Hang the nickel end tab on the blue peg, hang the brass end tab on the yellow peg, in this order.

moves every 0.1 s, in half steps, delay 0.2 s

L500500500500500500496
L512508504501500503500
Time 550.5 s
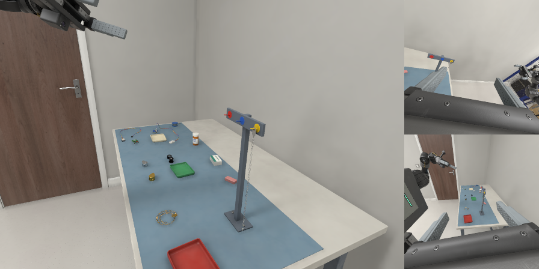C521 R543491247470522593591476535110e544518140 L459486367596526486496464407110e361524366

L528520512500500504488
L550536520501498507500
L569552528501498512491
L585562531503498513500
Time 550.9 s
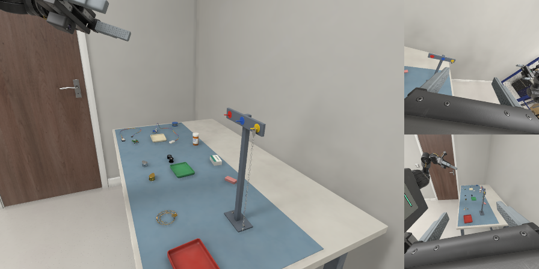C521 R543491247470522593591476535110e544518140 L463490369595528486497464407098e362523368

L591566532504496515491
L592568530506494514500e553474551
L591570528508492515488e556470550
L591570523510490516500e558468549
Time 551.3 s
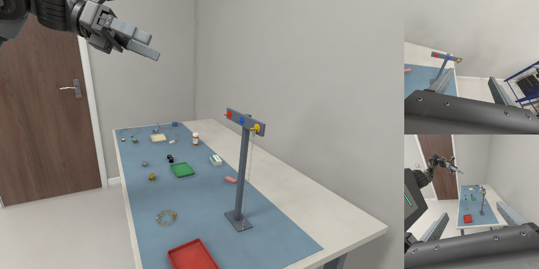C521 R543491248470523593591476535110e544518140 L481502375592537489502466406080e371518377

L591572519512486517487e569458550
L593574511516484517500
L592574503521480517488
L587572492521478517500
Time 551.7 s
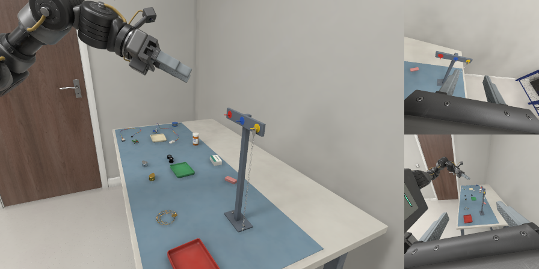C521 R543491248470522593591476535110e544518140 L499516379588548499513474404055e384511387

L583570481521476515491
L582570474521476512500
L580574473521478512496
L569570478515480510500
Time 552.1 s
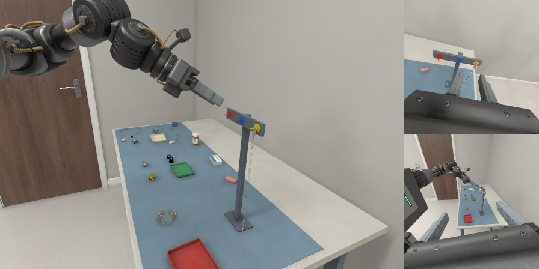C521 R543491247470523593591476535110e544518140 L515531376581556519529490405034e408500396

L552560486513486506500
L533546492508490502500
L516530499
L505516503502498501500
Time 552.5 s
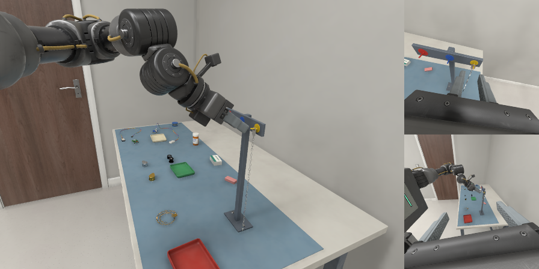C521 R543491247470522593591477535110e544518140 L527543373576557532539499408030e434497398

L501508503
L500504500
hold
hold
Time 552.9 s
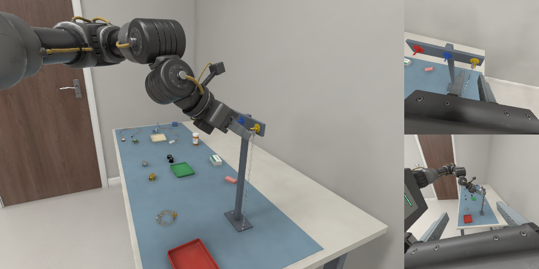C521 R543491248470522593591476535110e544518140 L527545374575557533540500408030e436497398

L500500500
hold
hold
hold
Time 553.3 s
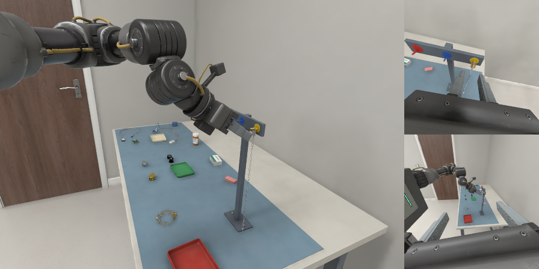C521 R543491247470522593591476535110e544518140 L527545374575557533540500408030e436497398

L512502504500500500493
L522504509498498499491
L525506512
L520504510
L514502507
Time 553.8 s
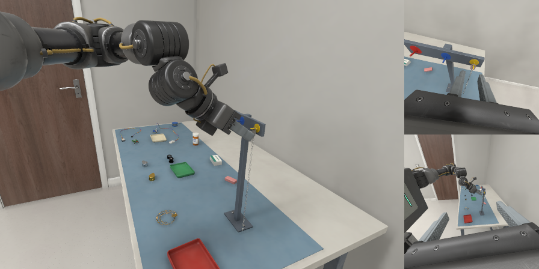C521 R543491247470522593591476535110e544518140 L530546375575557533541500409021e437498398

L510500503
L506500501
L504500500
hold
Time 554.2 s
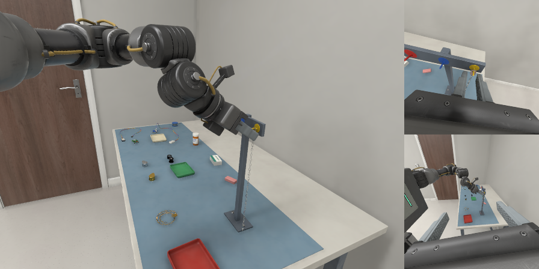C521 R543491247470522593591476535110e544518140 L533547376575557533541500409021e438498398

hold
hold
L498500499500500500479
hold
hold
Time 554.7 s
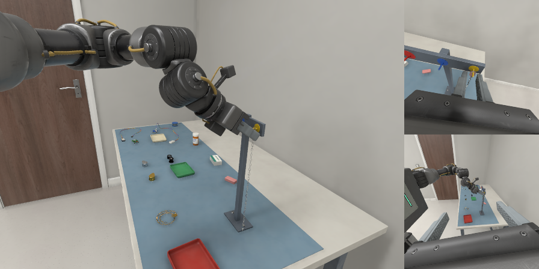C521 R543491247470522593591476535110e544518140 L533547376575557533541499409021e438499398

hold
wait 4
L498498499
L496496498
L491494496
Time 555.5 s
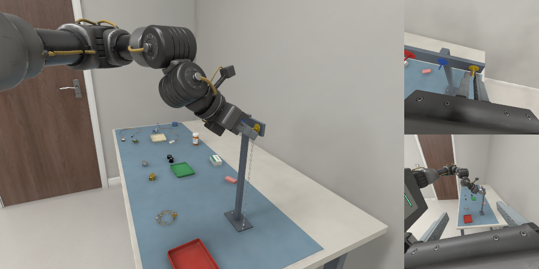C521 R543491247470522593591476535110e544518140 L533547376575557533541500409011e438499398

L487496496
L481496493
L478496491
L470494496
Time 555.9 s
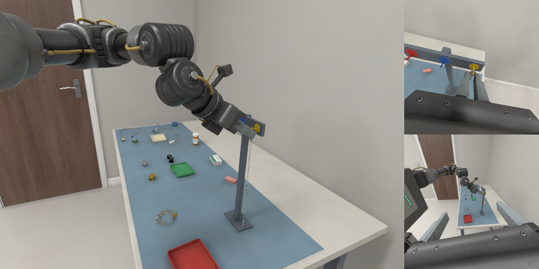C521 R543491247470522593591477535110e544518140 L531546375575557533541499409011e437498398

L463496506
L463498530
L465500552
L473500563
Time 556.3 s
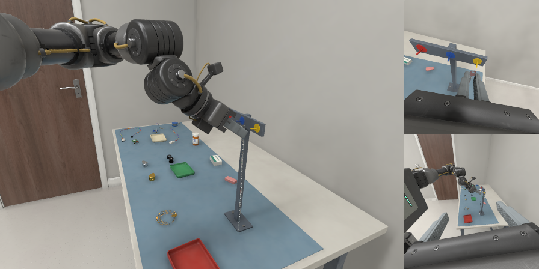C521 R543491247470522593591477535110e544518140 L525545376575557533541500409011e430499398

L481500560
L497500543
L506500523
L509502509
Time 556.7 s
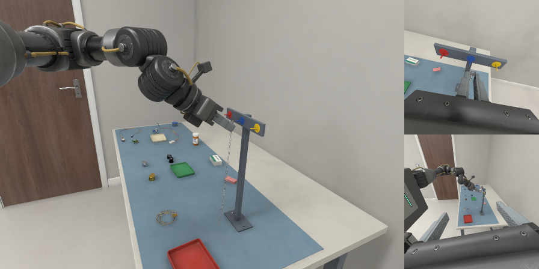C521 R543491248470523593591476535110e544518140 L521545388575557533541499409011e415500398

L507502504
hold
hold
hold
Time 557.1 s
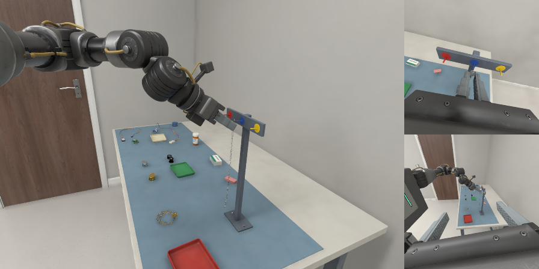C521 R543491247470522593591477535110e544518140 L522545389575557533541500409011e415500398

hold
hold
hold
hold
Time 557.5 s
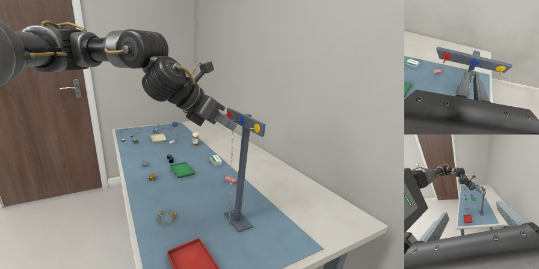C521 R543491247470522593591476535110e544518140 L522545389575557533541500409011e415500398

hold
hold
hold
hold
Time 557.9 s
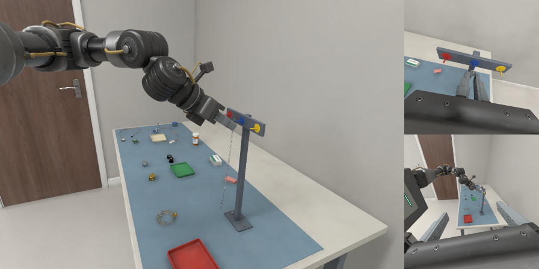C521 R543491248470522593591476535110e544518140 L522545389575557533541499409011e415500398

hold
hold
hold
hold
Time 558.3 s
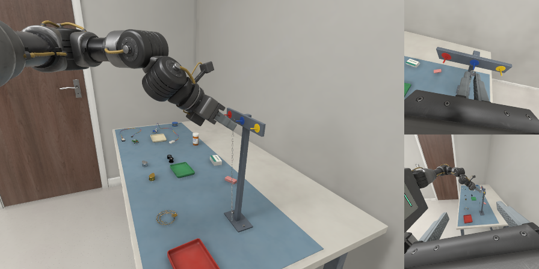C521 R543491247470522593591476535110e544518140 L522545389575557533541499409011e415500398

hold
hold
hold
hold
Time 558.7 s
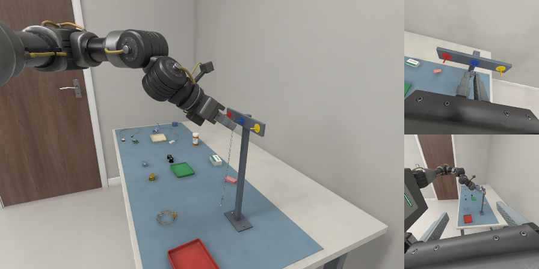C521 R543491247470522593591476535110e544518140 L522545389575557533541499409011e415500398

hold
hold
hold
hold
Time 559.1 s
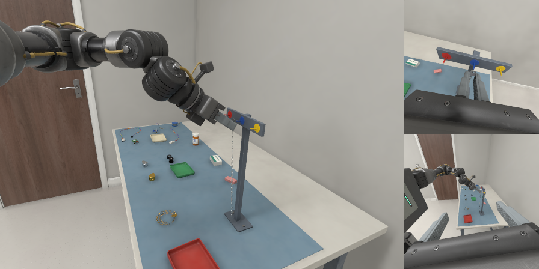C521 R543491247470522593591476535110e544518140 L522545389575557533541499409011e415500398

hold
hold
hold
hold
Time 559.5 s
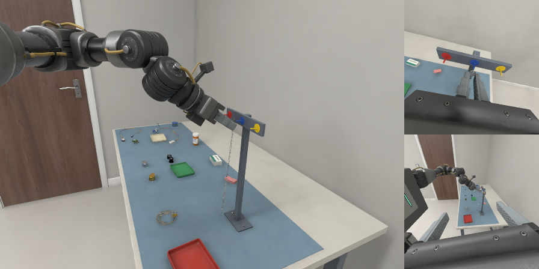C521 R543491247470522593591476535110e544518140 L522545389575557533541499409011e415500398

hold
hold
hold
hold
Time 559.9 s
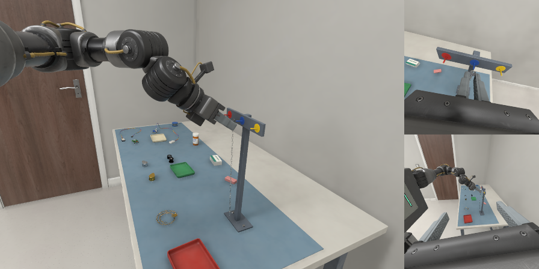C521 R543491247470522593591476535110e544518140 L522545389575557533541499409011e415500398

hold
hold
hold
hold
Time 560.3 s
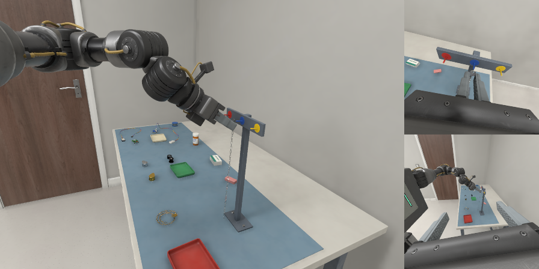C521 R543491247470522593591476535110e544518140 L522545389575557533541499409011e415500398

hold
hold
hold
hold
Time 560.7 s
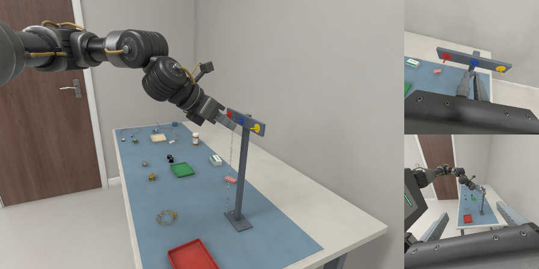C521 R543491247470522593591476535110e544518140 L522545389575557533541499409011e415500398

hold
hold
hold
hold
